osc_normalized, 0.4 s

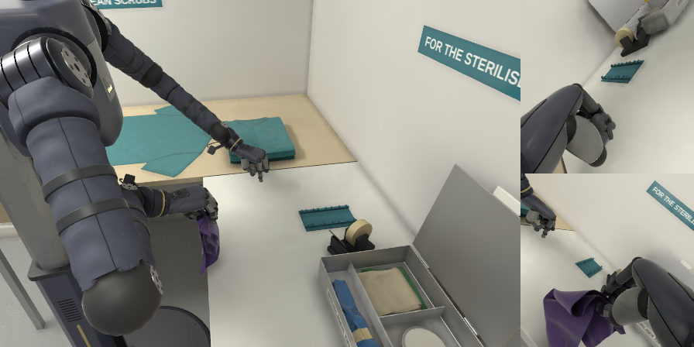R 291 -111 1036, 42 11 -90, 87 23 43, 1, tips 15 34 125, 22 51 126, 4 50 126, -13 47 122, -28 49 109. L 517 181 907, 25 -23 -94, -70 63 -34, 0, tips 21 -45 81, 17 -48 125, 6 -44 74, -10 -40 67, -22 -39 60. Base. Camera 236 -794 1611, 23 80 -56, 96 -28 -1

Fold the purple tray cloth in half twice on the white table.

[-0.153, -0.003, 0.007, 0.004, 0.015, 0.000, 1.00, 0.000, 0.000, 0.000, 0.000, 0.000, 0.000, 0.000, 0.000, 0.000, 0.000, 0.000, 0.000, 0.000, 0.000, 0.000, 0.000, 0.000, 0.000, 0.000, 0.000, 0.000, 1.00, 0.000, 0.000, 0.000, 0.000, 0.000, 0.000, 0.000, 0.000, 0.000, 0.000, 0.000, 0.000, 0.000, 0.000, 0.000, 0.000, 0.000, 0.000]
